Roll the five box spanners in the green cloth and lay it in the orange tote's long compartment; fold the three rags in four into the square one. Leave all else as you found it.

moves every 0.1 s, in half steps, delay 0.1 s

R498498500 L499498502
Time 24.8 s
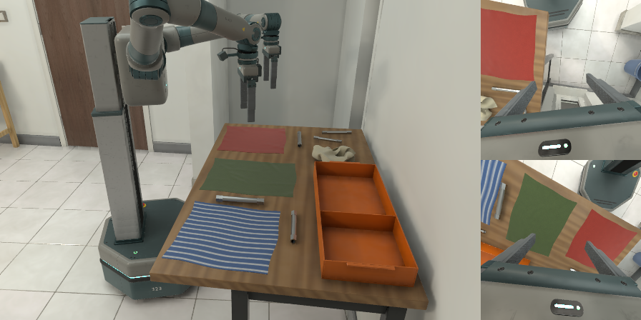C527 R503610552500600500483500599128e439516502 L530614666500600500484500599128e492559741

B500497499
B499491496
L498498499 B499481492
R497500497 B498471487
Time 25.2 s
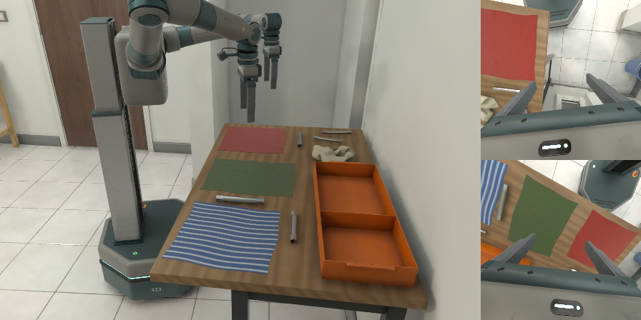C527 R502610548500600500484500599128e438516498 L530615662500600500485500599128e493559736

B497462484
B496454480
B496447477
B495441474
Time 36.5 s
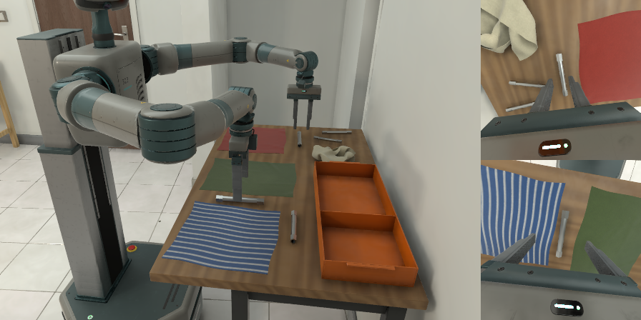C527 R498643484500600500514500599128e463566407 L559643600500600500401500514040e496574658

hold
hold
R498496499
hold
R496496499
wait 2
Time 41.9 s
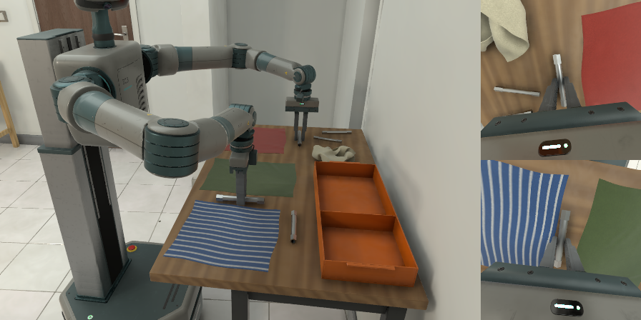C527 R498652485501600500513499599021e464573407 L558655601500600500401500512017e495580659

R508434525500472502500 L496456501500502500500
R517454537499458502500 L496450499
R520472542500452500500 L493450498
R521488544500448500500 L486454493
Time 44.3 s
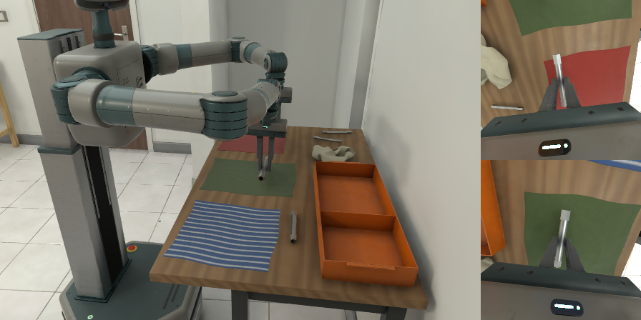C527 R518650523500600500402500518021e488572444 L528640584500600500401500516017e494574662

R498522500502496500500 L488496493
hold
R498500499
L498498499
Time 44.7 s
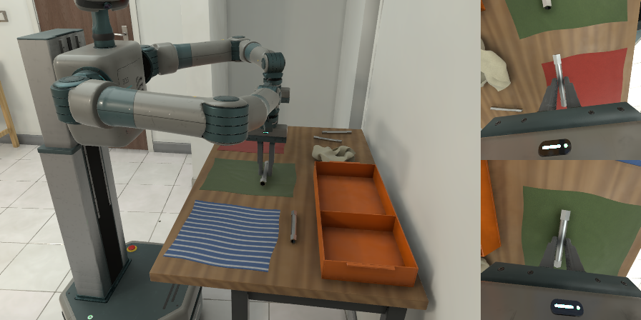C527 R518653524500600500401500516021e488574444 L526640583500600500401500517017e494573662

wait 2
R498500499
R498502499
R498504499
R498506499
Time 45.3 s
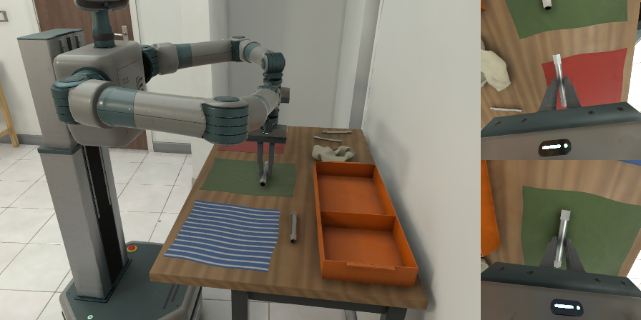C527 R518654524500600500401500516021e488575444 L527640583500600500401500517017e494573662

R498504499498500500500
hold
hold
hold
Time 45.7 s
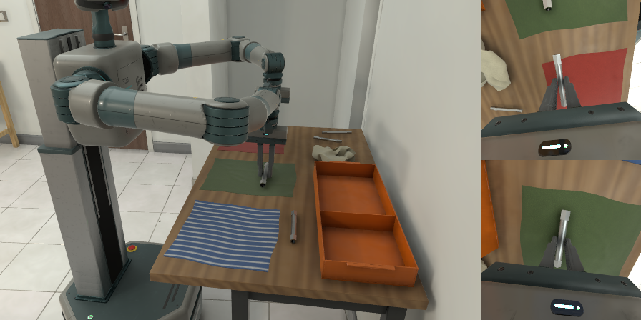C527 R518654524500600499401500516021e488575445 L527640583500600500401500517017e494573662

R500498500501500498500
R500500500501500498510
R500500498501500498508
R498500499
hold
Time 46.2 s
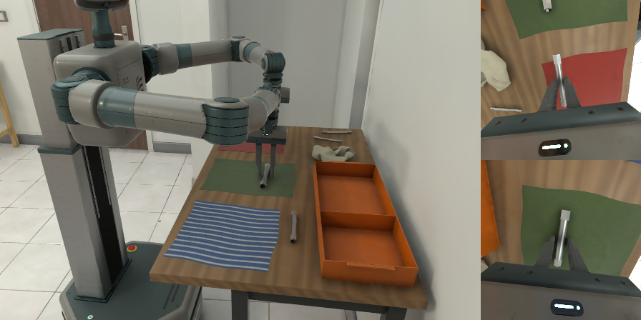C527 R518655524501600500401501516029e488575445 L527640583500600500401500517017e494573662

hold
hold
R498478499
R497456497500498502500
R498428490
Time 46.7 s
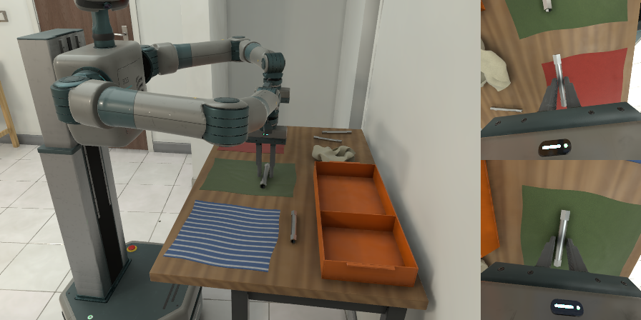C527 R518653524500600500401500516029e488574444 L527640583500600500401500517017e494573662

R501416479
R505426453
R511448427 L497496495
R517470406e467486432 L491498481
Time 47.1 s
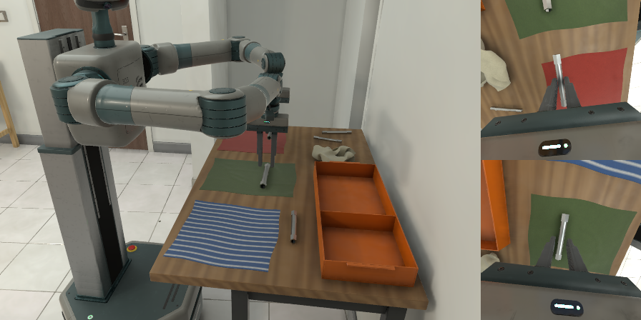C527 R519641518500600500401500515029e486568440 L526640583500600500401500517017e494573662

R520486396e465494430 L482498461502498500500
R520492393500498500500e463498431 L474500436
R519496391e461500433 L470500417
R519496391e460498436 L469502405500500500500
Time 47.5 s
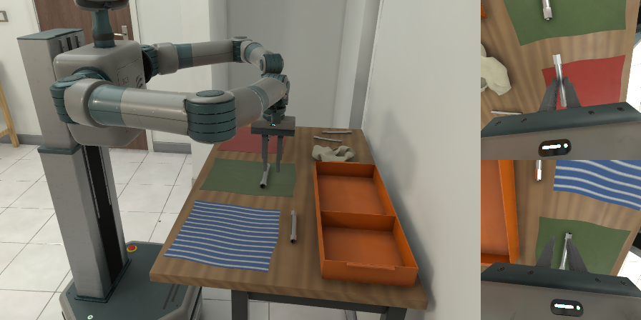C527 R522640502500600500401500515029e480567428 L524640575500600500401500516017e497573656

R519496391 L468502399
R520494393 L470502398
R520496393 L470502398
R520496393500498500500 L470502398
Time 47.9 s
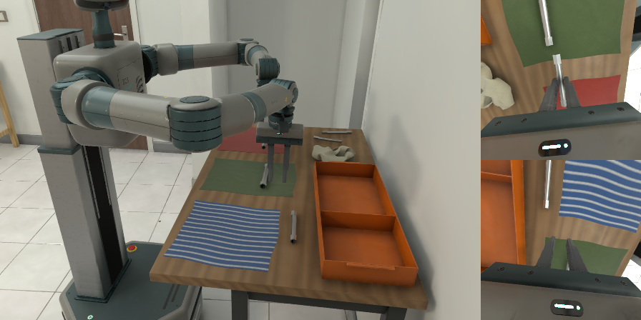C527 R526639485500600501401500514029e473567418 L519641560500600501401500516017e504574643

R522498392 L470502398
R520500393 L468502399
R520504394 L468502399e526500403
R520516396 L470502398
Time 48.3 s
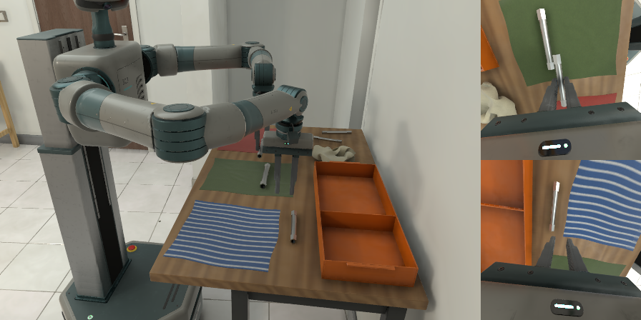C527 R529640468499600501401499513029e466568410 L515642544500600501401500516017e509575628

R520526403 L470504400
R517532418e481514480 L471514404
R512528439 L473526414
R508516463 L479536439
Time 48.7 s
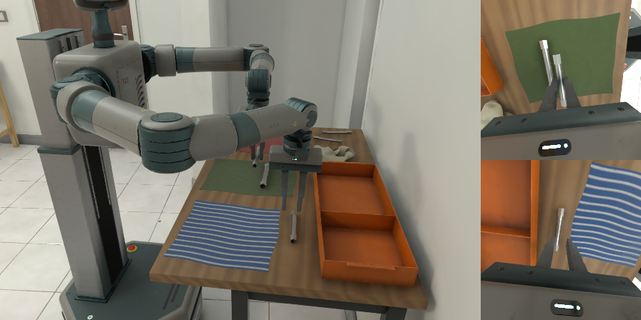C527 R532644454499600501401499513029e462571406 L510644528500600501401500516017e511575613

L488538468
L493530489
hold
hold
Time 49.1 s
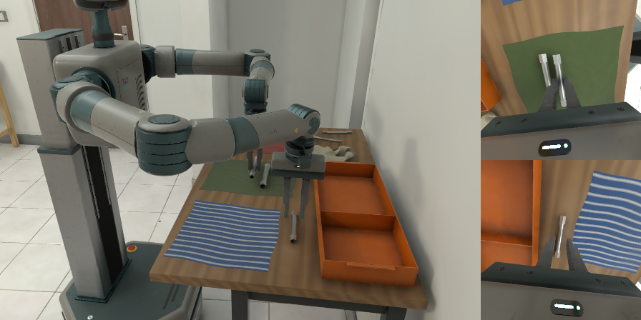C527 R533645452500600501401499514029e461571405 L509649524500600500401500516017e511579608

hold
hold
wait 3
R499496504 L499498504
R499496506 L499498506
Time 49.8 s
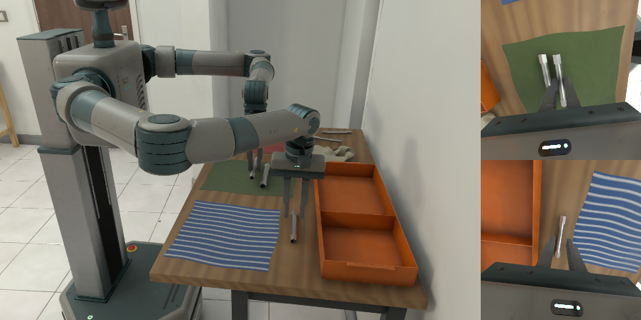C527 R533645452500600501401500514029e461571405 L509649524500600500401500516017e511579608

hold
hold
hold
hold
R499504502 L498500500
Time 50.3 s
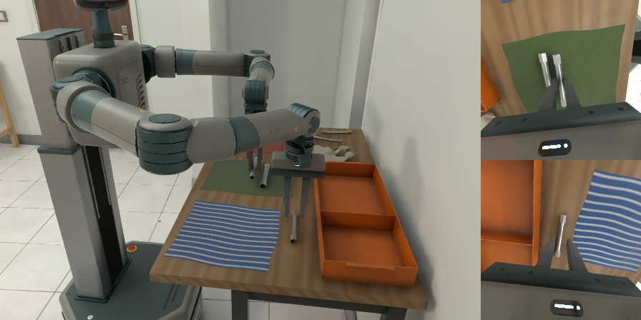C527 R533645453500600501401500514029e462571406 L509649524500600500401500516017e511579609

R499510504 L498504500
R501518504 L499510502
R501524506498500499500 L499514502
R501528506 L497516503
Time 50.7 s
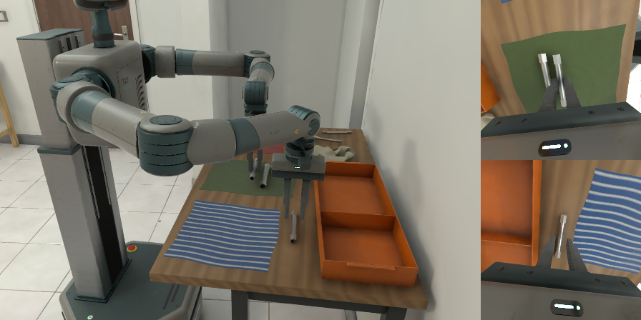C527 R533647453500600500401500514029e462572406 L509651524500600500401500516017e511580609

R499530506 L497516503
R499530504 L497516503
R499528502 L498514500
R498524500 L498512500
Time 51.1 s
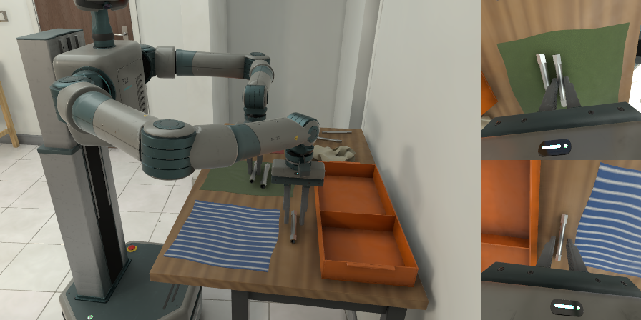C527 R534652453500600500401500513029e463575407 L509654524500600500401500516017e511582609

R499518502 L498508500
R499512502 L499504502
hold
hold
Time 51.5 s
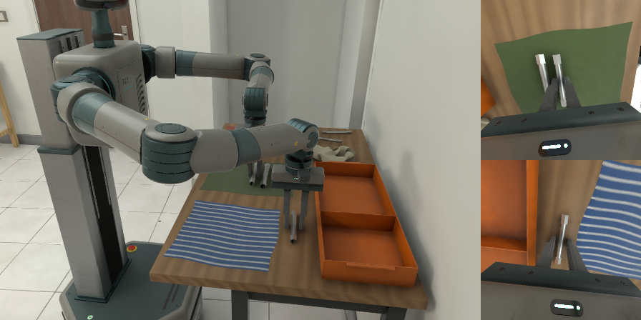C527 R534655453500600500401500514029e463576407 L509655524500600500401500516017e511582609

hold
R498496500500500500471 L499498502500500500510
L499498502500500500506
hold
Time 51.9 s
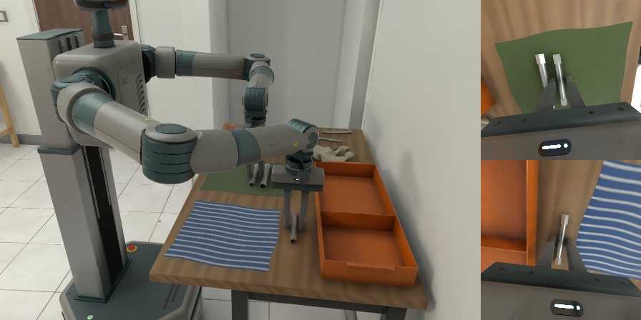C527 R534655453500600500401500514016e463576407 L509655524500600500401500516023e511582609

hold
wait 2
L498478500
L499456502
L501426506498502499500
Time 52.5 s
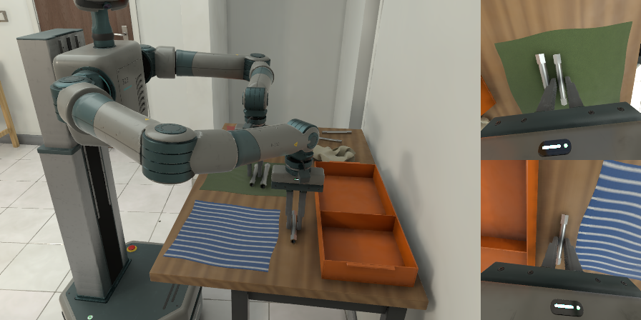C527 R534655453500600500401500514016e463576407 L509653524500600500401500516023e511581609

L507412513500504498500
L524414531500512498500
L541430552501520498509
R499498502 L558452570501528496500
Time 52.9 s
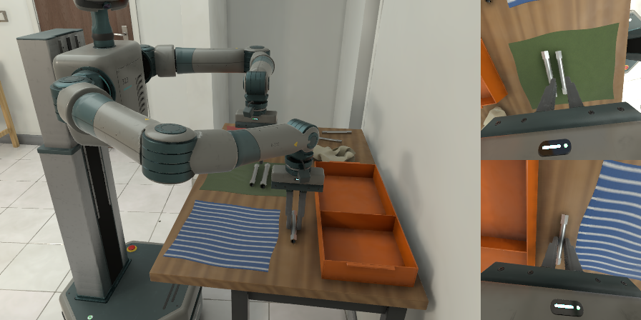C527 R533655453500600500401500514016e463576407 L512640528501600500402501521025e511574613

R499494502 L567466581501532496500
R499480502 L570476586501534494500
R497460505 L570478588501534494500
R495438512 L570480588502534493500
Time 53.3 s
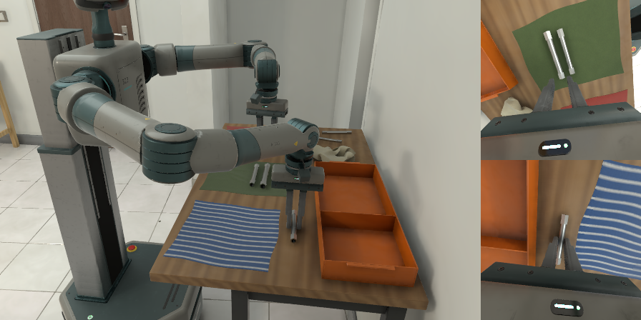C527 R534653453500600500401500514016e463575406 L523636540504600500407504538032e509571625

R491426525 L570480588502534493500
R484434547e514466517 L570480586502534493500e482490564
R480452571e523472525 L570480586501534494500e481488560
R473474587e530484532 L572480586501534494500
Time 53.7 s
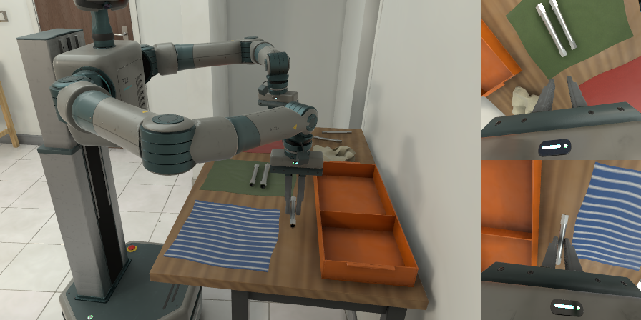C527 R532644459500600500401501514016e464570408 L534633553507600500416506554032e506569635

R471486595e533494535 L572482588502534491500
R472494597500502502500e534500537 L572482588502534491500
R472496597e534498539 L572484586502534491500
R470496598 L573490583502534493500
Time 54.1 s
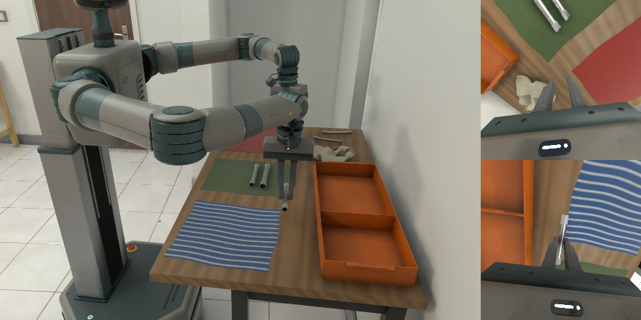C527 R528642474500600499401500514016e469569413 L546630567511599498428509569032e503568645

R470496598 L575496583504536493500
R469496596 L577504580506536492500
R471496595 L579508580506536492500
R471496595 L580512577506536492500
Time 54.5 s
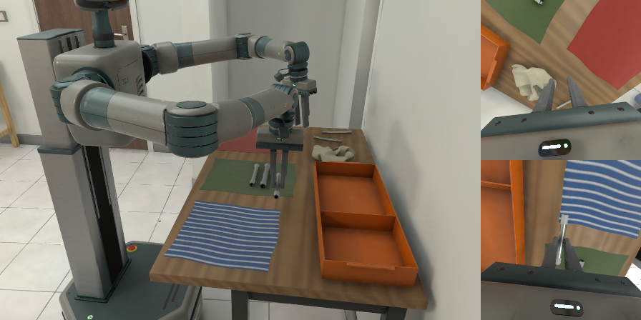C527 R524642489500600499401500515016e474569420 L558630579513599498443509582032e500569650

R471496595e539494559 L580512577506536490500
R470496598500502500500 L580512577506536490500
R470496598 L578512578506536490500
R469496596 L580512577506536490500
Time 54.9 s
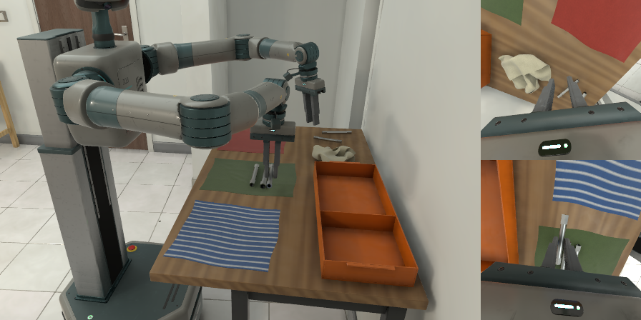C527 R520642504500600499401500515016e480567429 L571633591517599498460509591032e499571653

R471500593 L580512577508536490500
R472512589 L580512577508536490500
R472524583 L580512576508536492500
R477532567502500500500 L580512576506536492500
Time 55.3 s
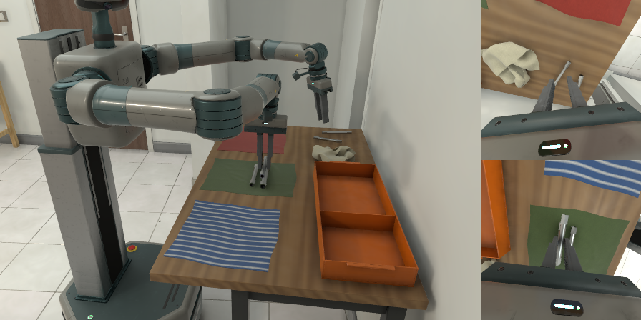C527 R515643518500600499401500515016e486568439 L584635603521598498480507598032e499572653

R481532548 L579514574506536492500
R488524528 L576524570506534490500
R493512512 L568536560506528490500
L550544544504520493500
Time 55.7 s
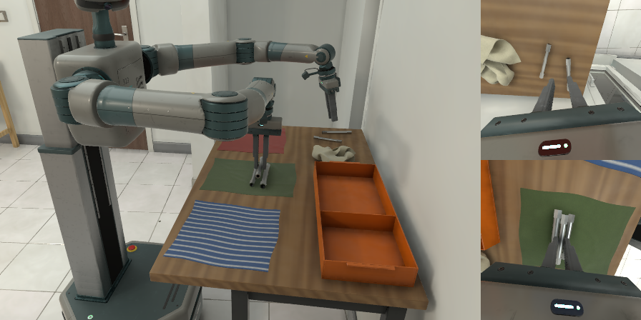C527 R513647525500600500401500515016e488571444 L596639615523597496498505600032e501575649

L531544526
L514532509
hold
hold
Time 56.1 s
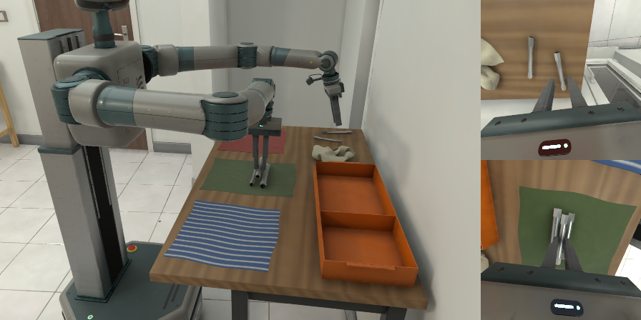C527 R513648525500600500401500515016e488572444 L600645618525597496503504600032e502578647

hold
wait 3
R497498495 L495496495
hold
hold
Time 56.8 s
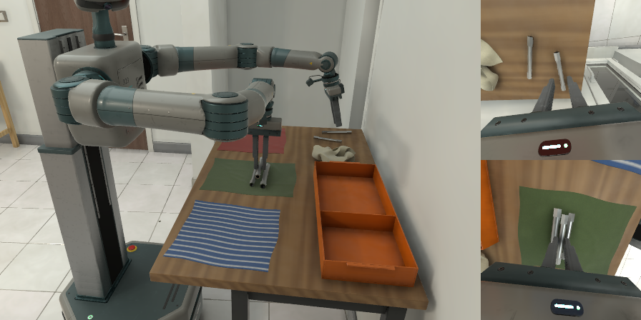C527 R513648525500600500401500515016e488572444 L600645618525597496503503600032e502578647

R497498497 L497496497
L497496497
hold
hold
R498500499 L498502499501500504500
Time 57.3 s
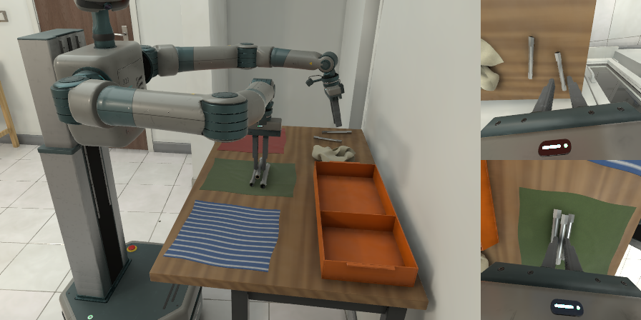C527 R513648524500600500401500515016e487572443 L600645618525597496503503600032e502578647

R498502499 L500508500502500510500
R498504499 L502518500504498516500
R500504498 L501522498505498519500
R500504498 L500526498504498518500
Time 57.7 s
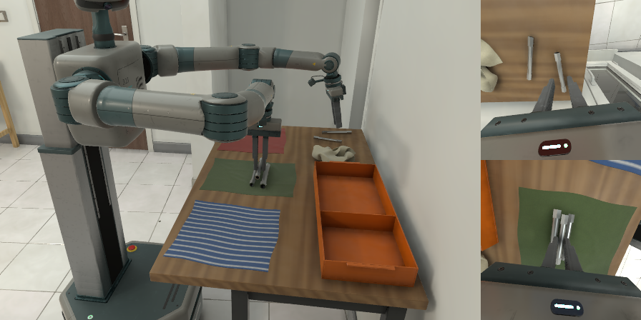C527 R513649524500600500401500515016e487572443 L601648618518598497502502600032e505579639

R498504499 L498526499504500516500
R498504499 L496528499
R496504501500502498500 L494528499501500506500
R498504499 L494524499
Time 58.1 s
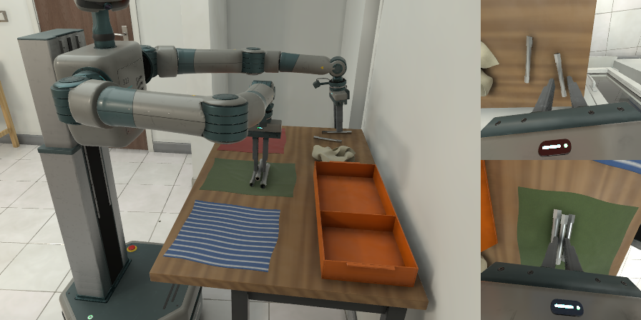C527 R513650524500600500401500516016e488573444 L601652618511599498502502600032e508580629

L494518499500500502500
hold
R498500499
hold
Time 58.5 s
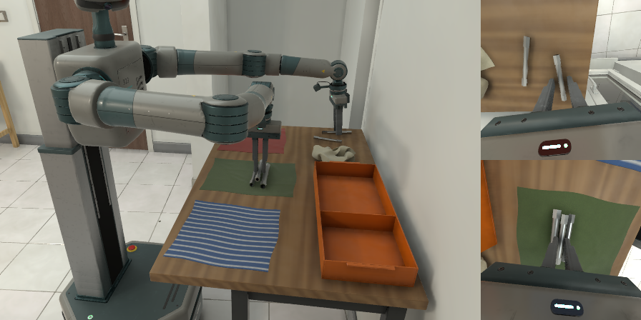C527 R513650524500600500401500516016e488573444 L601655618510599498502502600032e509582626

hold
R498498500500500500510 L493496498502500500468
R498498500500500500507
hold
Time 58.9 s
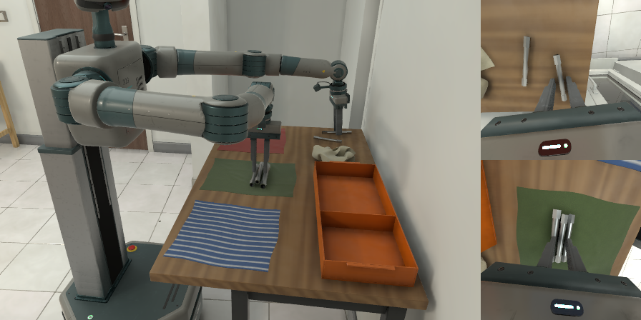C527 R513650524500600500401500516023e488573444 L601655618510599499502501600015e509582626

hold
L496496499
hold
hold
hold
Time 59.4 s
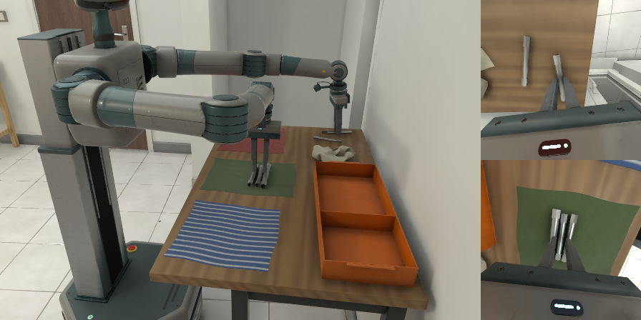C527 R513650524500600500401500516023e488573444 L601655618510599499502501600015e509582625

hold
hold
L492496500
L490496500
hold
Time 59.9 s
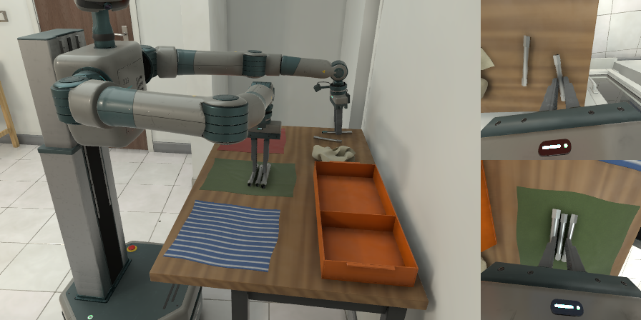C527 R513650524500600500401500516023e488573444 L601655618510599499502501600015e509582626

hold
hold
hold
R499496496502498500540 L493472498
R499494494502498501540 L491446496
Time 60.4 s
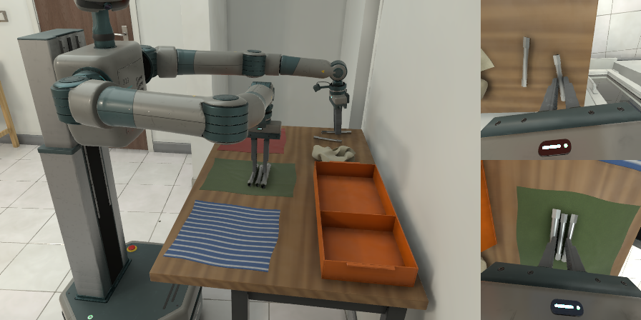C527 R513650524500600500401500516023e488573444 L601655618510599499502501600015e509582627

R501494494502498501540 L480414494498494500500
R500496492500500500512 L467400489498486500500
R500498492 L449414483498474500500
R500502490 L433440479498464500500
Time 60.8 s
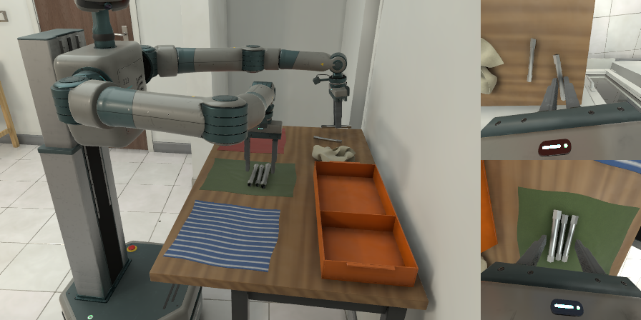C527 R514650524500600500401500515074e487573443 L599643617511599499498501600008e506575636

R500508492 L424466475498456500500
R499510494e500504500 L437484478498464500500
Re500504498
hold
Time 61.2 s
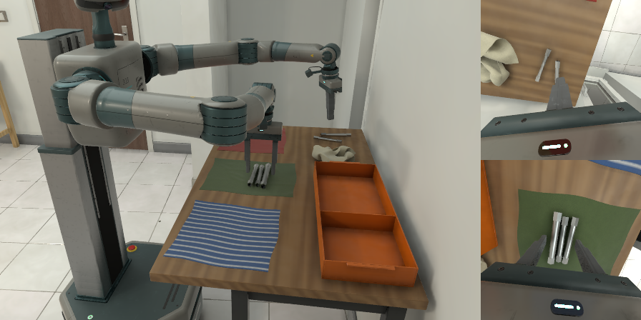C527 R514651523500600500401500516074e487574442 L589638614512599501478502598000e502573647

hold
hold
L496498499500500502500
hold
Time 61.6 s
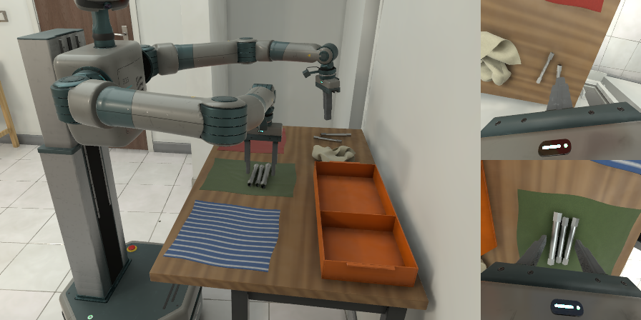C527 R514651523500600500401500516074e487574442 L588638613511599501476502597000e502573647

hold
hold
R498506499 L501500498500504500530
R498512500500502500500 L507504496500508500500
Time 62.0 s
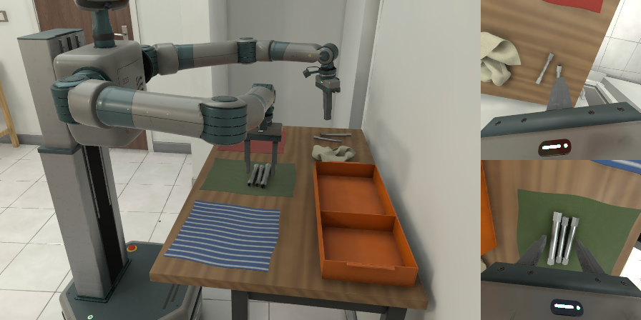C527 R514651523500600500401500516074e487574442 L588638614510599501476501597002e502573647

R498516500 L513508495500514500500
R498516500 L519510493500518500500
L521512493502520500500
R496506499500500500495 L523512492501520498500
